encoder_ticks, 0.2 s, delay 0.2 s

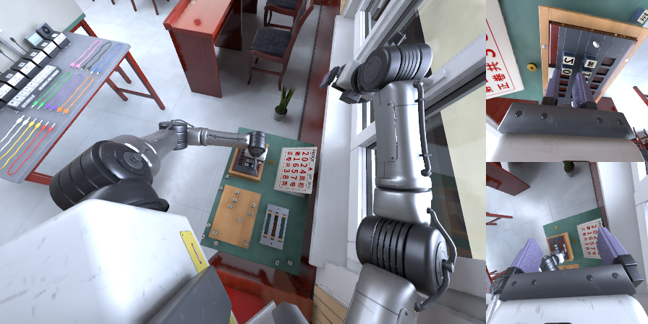R joints 79 -12 -59 57 56 -77 28, 633 205 518, 35 45 -82, 57 -80 -19, 94. L joints 16 42 -41 103 42 -87 79, 412 282 123, 0 0 -100, -65 76 0, 24. Torso joints 510. Base. Head 57 68. Camera 191 48 874, 20 31 -93, 84 -54 0
2950,1908,1382,2694,2689,1176,2364,94,2232,2522,1583,3217,2522,1055,2946,24,510,0,0,2048,2699,2822

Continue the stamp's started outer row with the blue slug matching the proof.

2951,1909,1382,2694,2689,1176,2364,94,2224,2570,1484,3373,2509,1036,2800,28,510,0,0,2048,2699,2822
